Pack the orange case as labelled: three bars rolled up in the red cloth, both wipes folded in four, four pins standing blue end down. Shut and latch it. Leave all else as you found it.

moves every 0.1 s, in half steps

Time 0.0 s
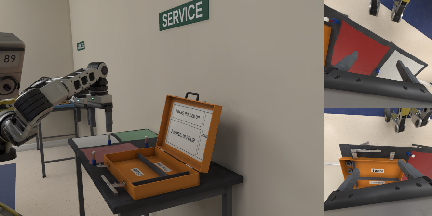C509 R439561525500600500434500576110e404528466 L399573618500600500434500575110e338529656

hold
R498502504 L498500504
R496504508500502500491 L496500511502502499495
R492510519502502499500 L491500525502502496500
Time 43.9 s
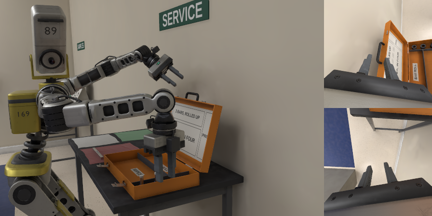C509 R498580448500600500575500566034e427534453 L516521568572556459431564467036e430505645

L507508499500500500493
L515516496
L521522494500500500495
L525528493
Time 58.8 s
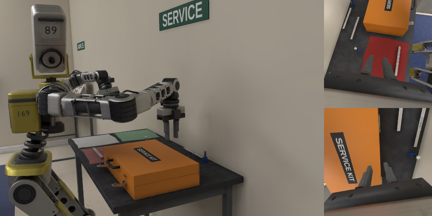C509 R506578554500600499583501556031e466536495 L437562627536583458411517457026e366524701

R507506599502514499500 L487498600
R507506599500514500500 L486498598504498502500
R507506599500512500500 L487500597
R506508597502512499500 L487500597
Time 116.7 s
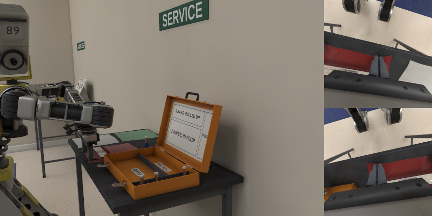C509 R412611584501600500457500590002e441547519 L397611618500600500456500590002e359535676

R500504500498500504500 L499506498497500502500
R500500500498500507500 L499502498497500505500
R501496502497500510500 L500498500496500508500
R501490502496500511500 L502494499495500509500
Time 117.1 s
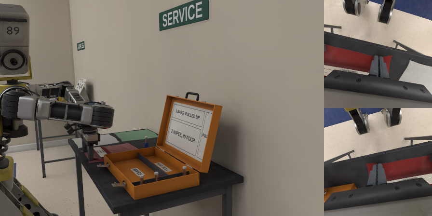C509 R412610584496600499457500590002e441547519 L397610618497600498456500590002e359535676

R504486502494500512500 L503488500494500512500
R507484502493500513500 L505486503494500515500
R508484504493500513500 L508486504492500516500
R508486504493500513500 L508486504491500515500
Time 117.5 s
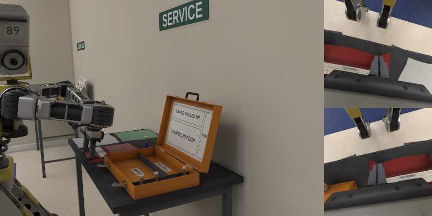C509 R413607585487599494457500590002e442546519 L398608618487599494456500590002e360535675

R509486505494500515500 L508488504493500513500
R511486507494500515500 L511488504494500515500
R512490506491498515500 L511490504494500515500
R512490506491498515500 L509490505491500515500
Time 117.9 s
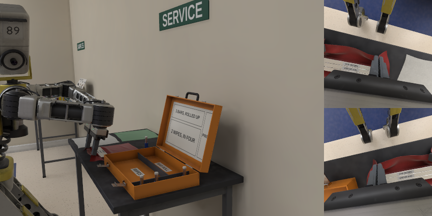C509 R416604586476596488456500590002e441546522 L400605619476596488456500590002e362535674

R512490506494500515500 L511492507491500515500
R512492506494500515500 L513492507494500515500
R515496506494500515500 L515494506494500515500
R516496508493500513500 L514496504494502515500
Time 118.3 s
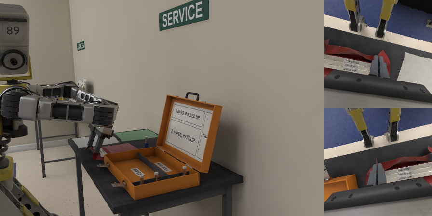C509 R419602587465592483456500590002e441547524 L403603621465592483456500590002e365536672

R513496507493500513500 L512498506494502515500
R512498506492500516500 L512498506493500513500
R511500504492500516500 L509500505493500513500
R509502505493500513500 L508502504494500515500
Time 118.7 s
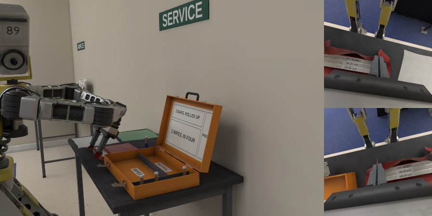C509 R421602589455586478456500590002e440548529 L405603622455587478457500590002e369538669

R509502505493500513500 L508502504494500515500
R511504504493500513500 L508502504493500513500
R509504505494500515500 L508502504491500515500
R508506504494500515500 L508504504492500516500
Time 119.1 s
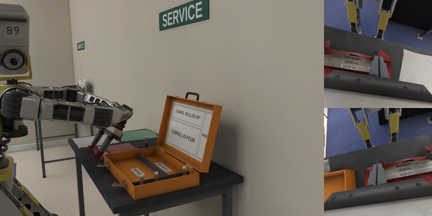C509 R423602590446580474456500590002e438550534 L407603623446580473457501590002e372541665

R508508504493500513500 L508506504494500515500
R507508502493500513500e490500533 L507506502494500515500
R505506503491500515500e486496534 L505508503494500515500
R507506502493500513500 L504508502493500513500
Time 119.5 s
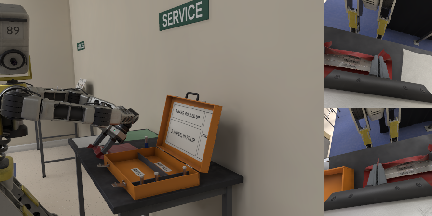C509 R425604590437572470456500590002e435550541 L408604623437571470457500590002e376545660

R504508502494500512500 L504506502494500512500
R504508502496500511500 L503506500496500511500
R501506502496500508500 L503504500496500508500
R500504500497500505500 L501504502
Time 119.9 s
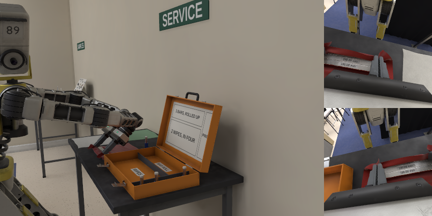C509 R426605591431565467457500590002e432552546 L409605624432565467456500590002e379548656

R500504500 L500504500498500501500
hold
hold
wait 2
R501502502 L501504502
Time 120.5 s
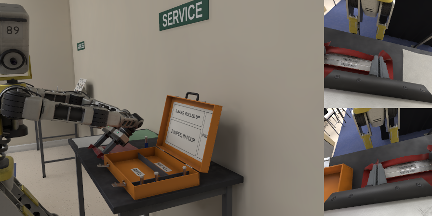C509 R426605591431564467456500590002e431553547 L409605624431564466457501590002e379548655

R504502502500500497500 L504504502502500499500
R508502504502500496500 L508504504503500498500
R509502505502500496500 L509502505505500496500
R511502504502500496500 L511502507503500495500
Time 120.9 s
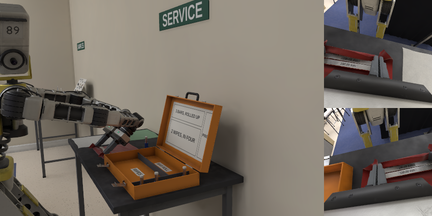C509 R427605592432565467456500590002e431552548 L410605625432565467457500590002e380548654

R511502504501500494500 L512502506
R512502506502500493500 L514500504502500496500
R512502506503500495500 L512500506503500495500
R511500504502500496500 L512500506503500495500
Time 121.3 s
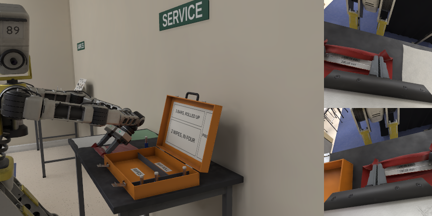C509 R429605593434568468456500590002e430551549 L413605626434568469457500590002e381547653

R508500504502500496500 L509500505502500496500
R505500503502500496500 L508500504
R504500502 L505500503502500499500
L503500500
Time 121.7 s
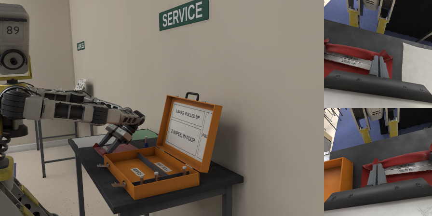C509 R431605593435570469456500590002e430551550 L414605626435569469457499590002e382547652

hold
hold
R502500499500500500506 L500500503500500500506
R502500499500500500511 L500498503500500500511
R503500498 L501498504
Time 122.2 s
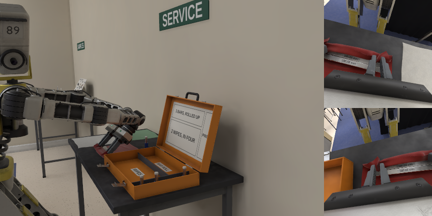C509 R431605593435570469456500590013e430551550 L414605627435570469457499590013e381547653

R503498498500500500506 L501498504500500500506
R503498498
R503498498500500500507 L500498503500500500507
R503500498 L499498506
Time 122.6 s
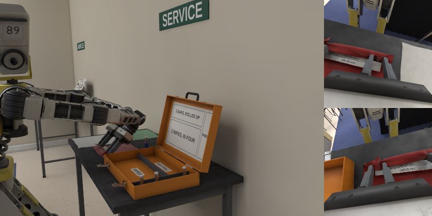C509 R431605592436570469456500590026e431550549 L415605627435570469457499590026e381547653

R504500499
hold
R500500500
hold
hold
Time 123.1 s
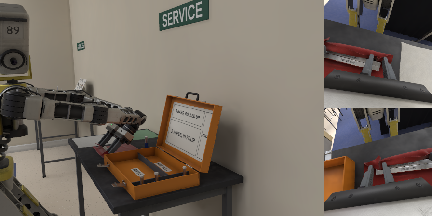C509 R432605592436570469456500590026e431550549 L414605628435570469457499590026e381546653

R500496500500500497500 L500496500502500496500
R498492501504500492494 L498494501504500492500
R497484502508500484500 L498488501506500485500
R496478501511500479494 L499482498509500480500e474460538
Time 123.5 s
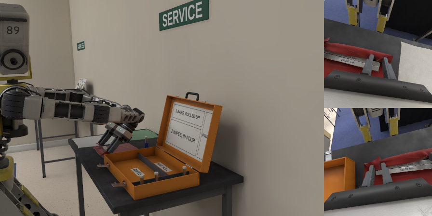C509 R432603592440575471456500590020e434548545 L414604628439574471457499590026e379544657

R494474502513500474500 L498478497511500476500e471458541
R491476502513500474500e524464453 L495482497512498473500e464464541
R486482501513500474500 L493486498512498473500
R479488499513502472497 L489488496513500472500
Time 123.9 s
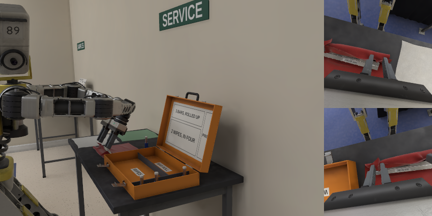C509 R430598593456587478456500590015e439541535 L413600628455587478456500590026e372536665

R472494497513500472500 L485494491513500472500
R468496495513500472500 L483498491513500472500
R466498496513500472500 L484500492512500473500
R468500495515500473500 L485500491512500473500
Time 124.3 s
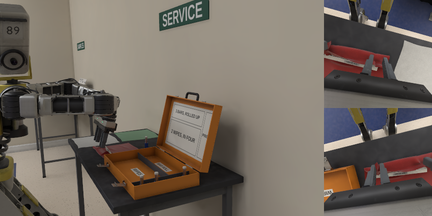C509 R423597592477596488457501590012e441537527 L410599626475596488456500590026e365531672

R471506495514500476500 L485504491513500474500
R476514496511500479503 L485510491511500476500
R486526498508500481500 L488522494509500480500
R493532501506500485495 L492530496508500484500
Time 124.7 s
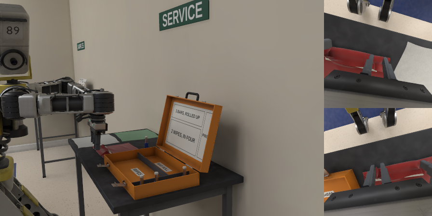C509 R418600591494600497457500590015e442536524 L407601624493600497456500590026e360530675

R500532500505500491500 L499530498506500488500
R508526501504500492500 L507522502504500492500
R520518499 L513514507
R528508500502500499500 L520506509
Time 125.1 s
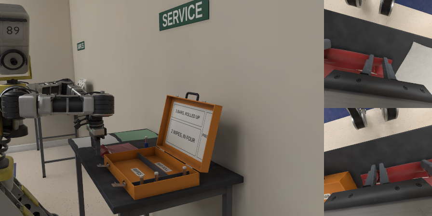C509 R420606591500600499457500590010e442538524 L408606625500600500456500590026e360532675

R534502501 L523502510
R532500502 L524500511
R532500502 L523500513e508492494
R531500501e502494496 L521500511e509496495
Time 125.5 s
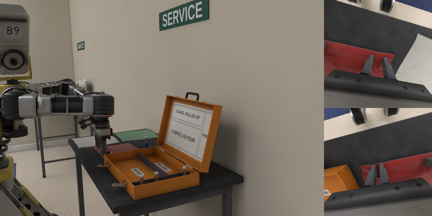C509 R427606592499600500457500590010e442538522 L413606627499600500456500590026e362531674

R533500500 L523500510e509498493
R532500502 L524500511e509500495
R534502501 L524500511
R535498503 L524500511
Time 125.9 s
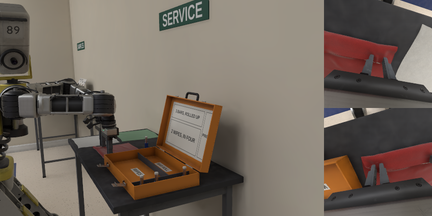C509 R434606592500600500457500590010e442536522 L418606629499600500456500590026e364531673

R532498502 L521500511
R533486507500500500509 L524488511
R533470512 L527470515
R533456520500500500515 L529456518
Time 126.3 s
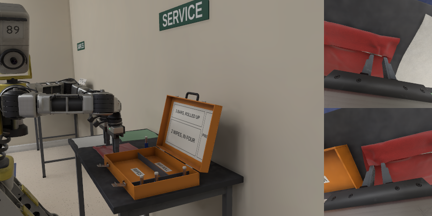C509 R441603593499600500457500590019e442536522 L423604632499600500456500590026e366531671

R533450522 L531448519
R529450520 L526450517
R520462515 L520462512
R513478510 L512476508
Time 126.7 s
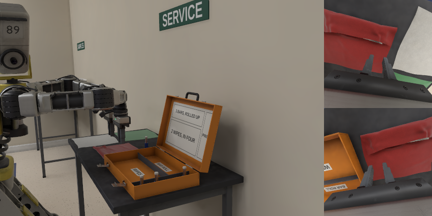C509 R447593598499600500457500590027e442531526 L429593636499600499456500590026e367527670

R507490505 L505490503502500499500
hold
hold
hold
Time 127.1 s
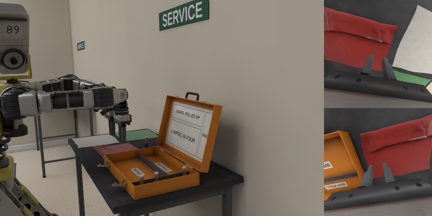C509 R448592598499600500457500590027e441531527 L430592636500600500456500590026e367526670

R506504501 L505504503
R514508502 L512508508
R528516506 L522516515
R539524510499498498497 L533522522
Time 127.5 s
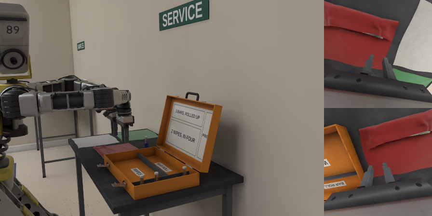C509 R452594599499600500457500590027e441532528 L433594639500600500456500590026e368527669

R550530512 L545528531
R560532514502500499500 L550532534500500500497
R560534514 L550534534
R553534512 L548536531
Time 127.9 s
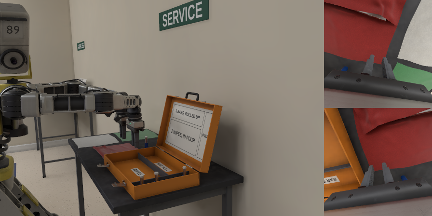C509 R464601602500600500457500590024e439536534 L444601646499600500456500590023e374533664

R541534511 L538536526
R533534510 L531534519
R521530507 L520528512
R514522504 L513522507
